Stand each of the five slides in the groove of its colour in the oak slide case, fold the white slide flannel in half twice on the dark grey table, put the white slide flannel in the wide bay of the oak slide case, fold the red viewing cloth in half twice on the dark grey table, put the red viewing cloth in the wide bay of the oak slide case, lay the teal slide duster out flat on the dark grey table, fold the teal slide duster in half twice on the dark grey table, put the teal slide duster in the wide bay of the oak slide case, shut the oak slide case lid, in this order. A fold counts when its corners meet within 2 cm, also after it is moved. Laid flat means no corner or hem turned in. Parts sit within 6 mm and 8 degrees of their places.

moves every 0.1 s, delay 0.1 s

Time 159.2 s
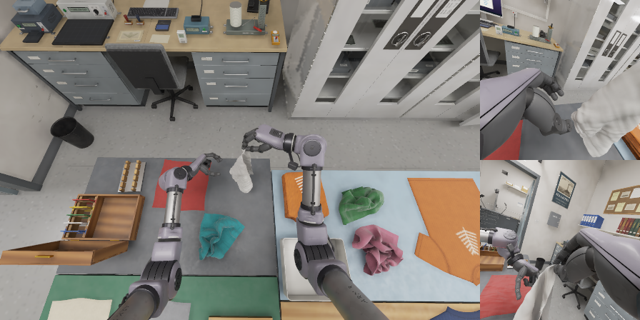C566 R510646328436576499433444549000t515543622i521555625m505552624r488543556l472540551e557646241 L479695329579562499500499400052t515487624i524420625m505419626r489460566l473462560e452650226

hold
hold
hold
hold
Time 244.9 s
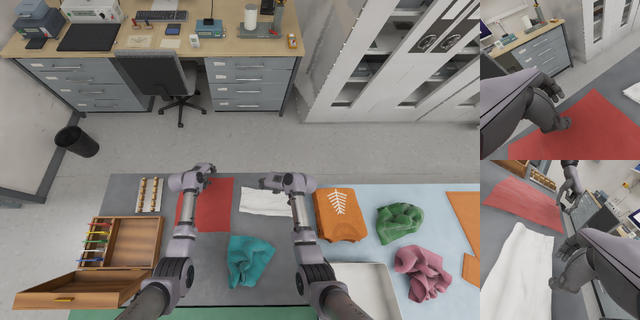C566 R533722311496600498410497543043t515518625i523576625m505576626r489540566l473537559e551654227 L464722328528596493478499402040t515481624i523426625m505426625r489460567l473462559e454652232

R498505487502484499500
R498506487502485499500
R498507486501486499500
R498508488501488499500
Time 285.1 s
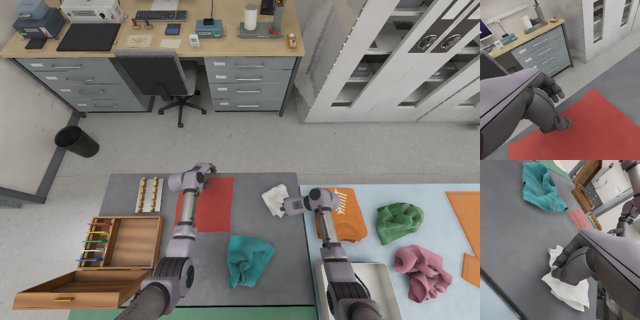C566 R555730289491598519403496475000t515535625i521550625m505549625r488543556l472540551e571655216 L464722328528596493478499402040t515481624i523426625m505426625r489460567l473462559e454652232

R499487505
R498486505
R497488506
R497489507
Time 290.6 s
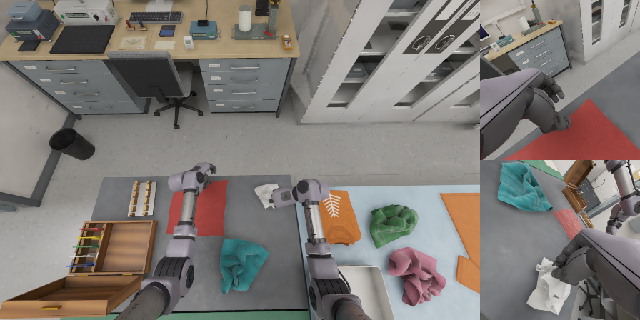C566 R541715299491598519403496475000t515535625i521550625m505549625r488543556l472540551e560654221 L465720331528596493478499402040t515481624i523426625m505426625r489460567l473462559e455650235

R484500493 B507486498
R485500492 B507485498
R485500492 B507485498
R486500494 B507486498
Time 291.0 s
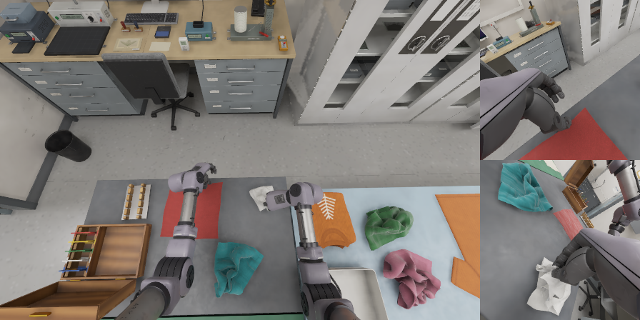C566 R533714291491598519403496476000t515535625i521550625m505549625r488543556l472540551e551652214 L465718328528596492476499403040t515481624i523426625m505426625r489460567l473462559e452648232

R486500494500499500500 B507487498
R485500493 B507488499
R488500494 B506489499
R489500494 B505489499
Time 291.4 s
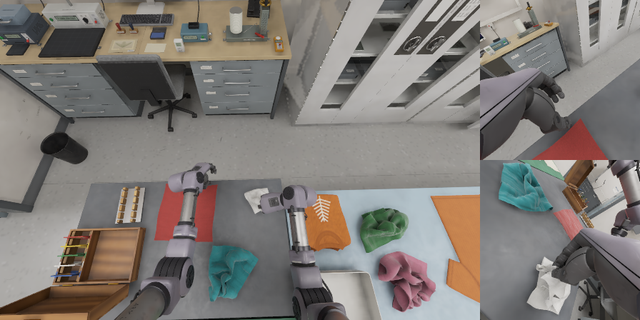C565 R532712291491598519404496472000t515535625i521550625m505549625r488543556l472540551e552651214 L468717328528596493479499402040t515481624i523426625m505426625r489460567l473462559e459647232

R491500496 B504490499
R492500496 B504492499
R493500497 B503494499
R495500498 B502496499
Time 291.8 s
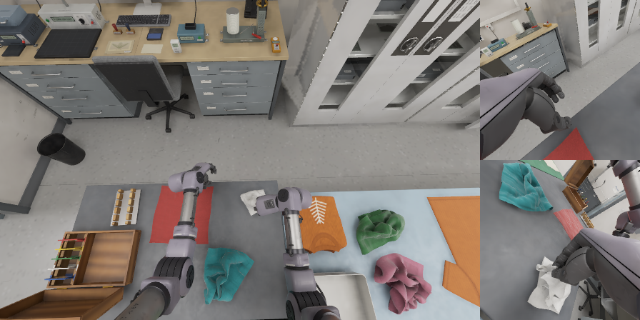C565 R523714288491598519404496474000t515535625i521550625m505549625r488543556l472540551e542652211 L464719328528596493477499403040t515481624i523426625m505426625r489460567l473462559e453648232

R498500499
R499500499
hold
hold
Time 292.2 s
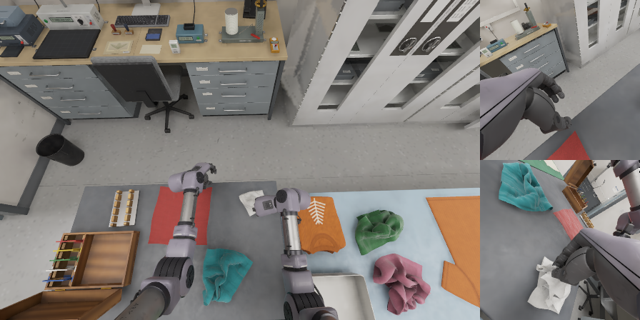C565 R521714287491598519404496474000t515535625i521550625m505549625r488543556l472540551e540652210 L464719328528596493477499403040t515481624i523426625m505426625r489460567l473462559e452648232

hold
hold
Lt501499500i500498500
Lt521489500i501489501m500492502r500500502
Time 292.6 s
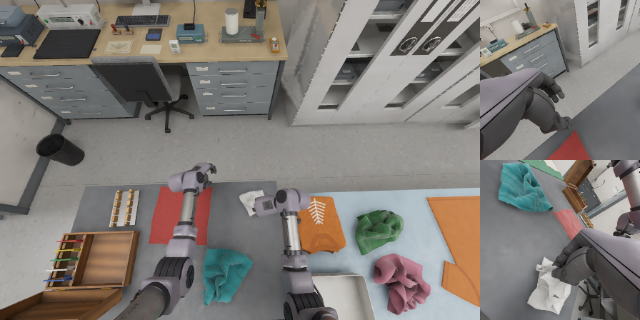C565 R521714287491598519404496474000t515535625i521550625m505549625r488543556l472540551e540652210 L464719328528596493477499403040t515481624i523426625m505426625r489460567l473462559e452649232

Lt545469490i503466495m500475504r500500520l500501509
Lt549449473i506447482m500443493r498468550l498488534
Lt527438459i506449475m500440482r493415541l490447542
Lt493445461i504467478m500458480r491401506l484421517
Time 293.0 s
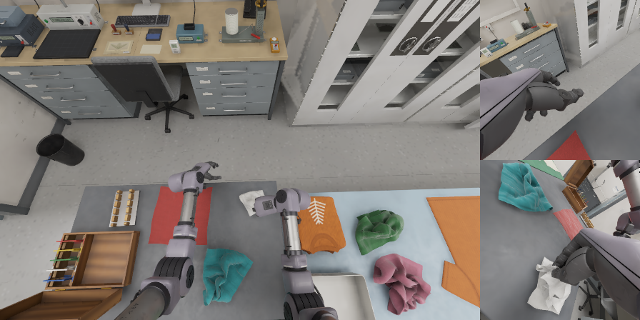C565 R521714287491598519404496474000t515535625i521550625m505549625r488543556l472540551e540652210 L464719328528596493477499403045t568441607i528380615m505381626r488445609l473458586e452649232

Lt486468477i502487488r493433480l486436493
Lt491489492i500499498m500491491r498484491
Lt496500502i499506505m500509506r500503502l498492493
Lt494508510i499512511m500562518r504536517l502509506
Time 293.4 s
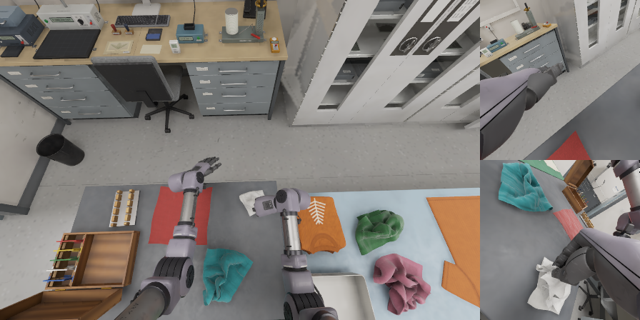C565 R521714287491598519404496474000t515535625i521550625m505549625r488543556l472540551e540652210 L464719328528596493477499403028t559399576i530359600m505352608r481361603l457384592e452648232

Lt487515515i497522517m500601490r508583501l511551513
Lt479519514i498519513m500587447r507591458l516578485
Lt482514508m500541445r504557443l512563457
Lt488508503i499509504r500514456l505526455
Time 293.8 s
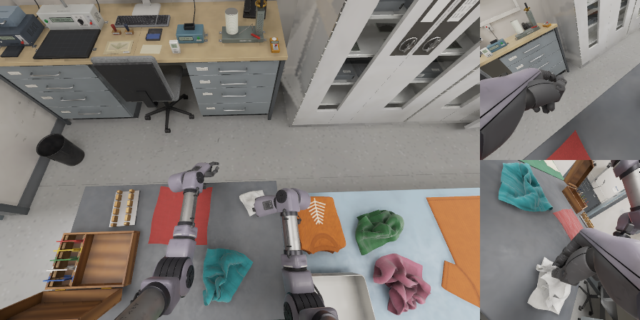C565 R521714287491598519404496474000t515535625i521550625m505549625r488543556l472540551e540652210 L464719328528596493477499403000t541416593i527382618m505460583r489460588l472453590e452649232

Lt495504501i499507503m500501493l500504480
Lm500499494r500499494l500500495
L501499498501501500500t499501500l500499497
L505497493502504500500
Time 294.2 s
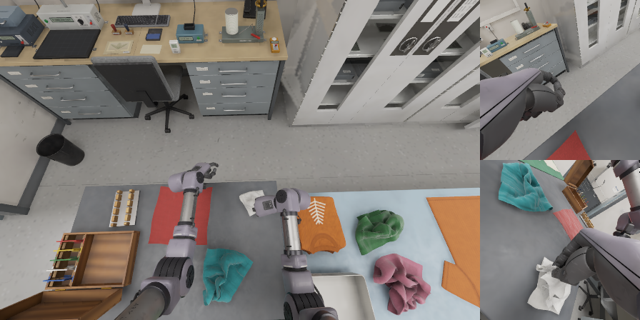C565 R521714287491598519404496474000t515535625i521550625m505549625r488543556l472540551e540652210 L464718328528596493477499403000t533422594i526390621m505460565r489463559l473465557e452649232

L509496488503507500500
L511495485505509500500
L512496483506510499500
L513496480506512499500
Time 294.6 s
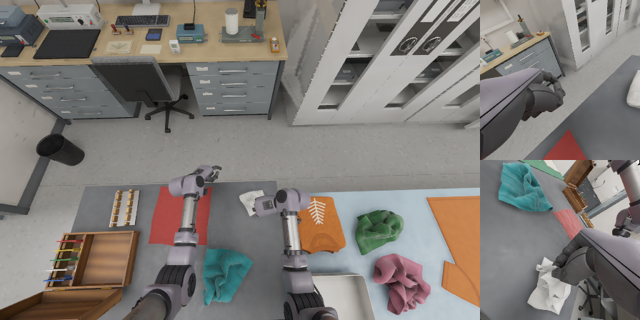C565 R521714287491598519404496474000t515535625i521550625m505549625r488543556l472540551e540652210 L467717323527596496467505406000t533422594i526390621m505460564r489463559l473463555e454650227

L514496479506513499500
L514497479506513499500
L515499478507513499500
L515500477507514499500
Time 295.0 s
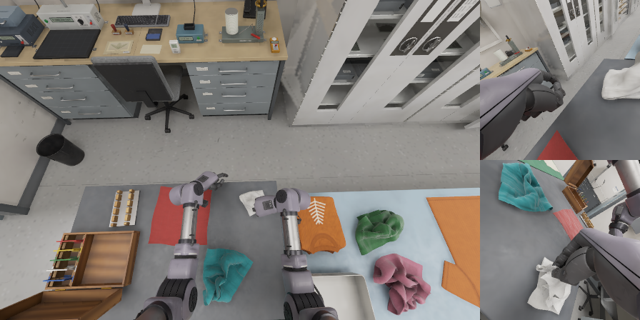C565 R521714287491598519404496474000t515535625i521550625m505549625r488543556l472540551e540652210 L473715314528596500450514415000t533422594i526390621m505460564r489463559l473463555e455651219

L515500476507514499500
L515501475507515499500
L514504472507515499500
L513506470507515499500
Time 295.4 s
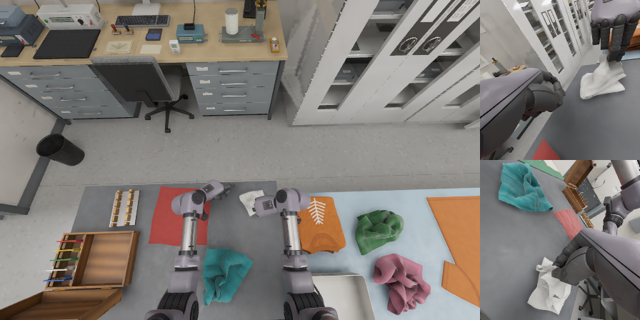C565 R521714287491598519404496474000t515535625i521550625m505549625r488543556l472540551e540652210 L480716303529596504433523430000t533422594i526390621m505460564r489463559l473463555e457652210

L513509469508515499500
L513511470508514499500
L512513472507514500500
L512514476506514500500
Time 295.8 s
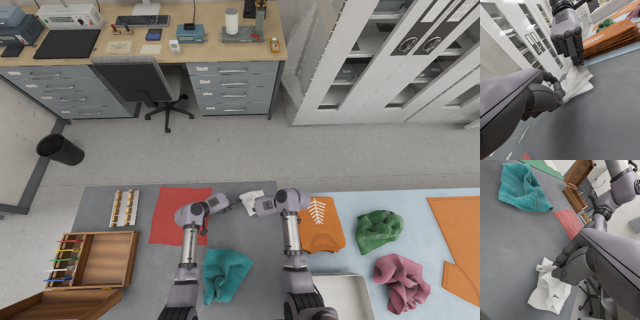C565 R521714287491598519404496474000t515535625i521550625m505549625r488543556l472540551e540652210 L486720290531595509420531449000t533422594i526390621m505460564r489463559l473463555e457652202

L512514481506513499500
L512514485506512499500
L510514491504508499500
L510514497502504500500
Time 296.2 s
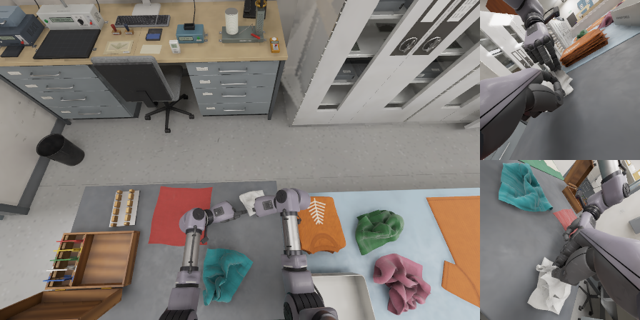C565 R521714287491598519404496474000t515535625i521550625m505549625r488543556l472540551e540652210 L491726282533593512412536468000t533422594i526390621m505460564r489463559l473463555e457652201

L510514501
L511514504
L509513504
L505510503
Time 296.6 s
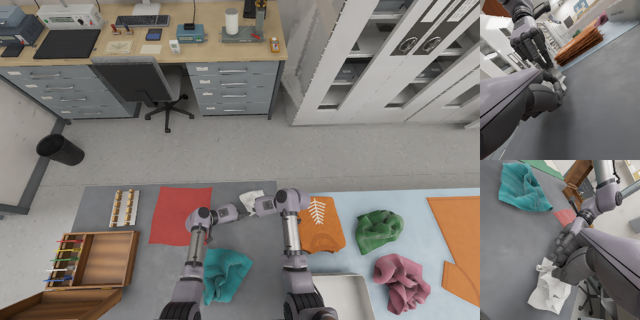C565 R521714287491598519404496474000t515535625i521550625m505549625r488543556l472540551e540652210 L495732283534593512412536470000t533422594i526390621m505460564r489463559l473463555e459652205

L501508501
L500508500
L501507500
L501507500
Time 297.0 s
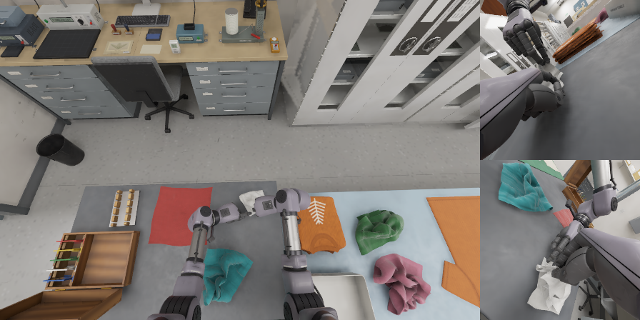C565 R521714287491598519404496474000t515535625i521550625m505549625r488543556l472540551e540652210 L496736283534593512412536470000t533422594i526390621m505460564r489463559l473463555e458652208

L500506500
L500504500
L500502500i500501501
hold
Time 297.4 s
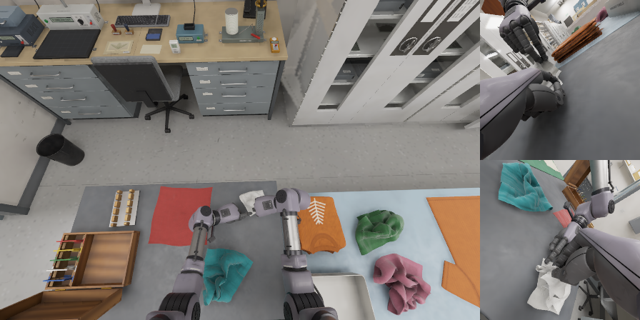C565 R521714287491598519404496474000t515535625i521550625m505549625r488543556l472540551e540652210 L496737283534593512412536470000t533422594i527388620m505460564r489463559l473463555e458652210

Li500503502
L499501500
L497501499i500504502
L495501497i499505502
L494501497
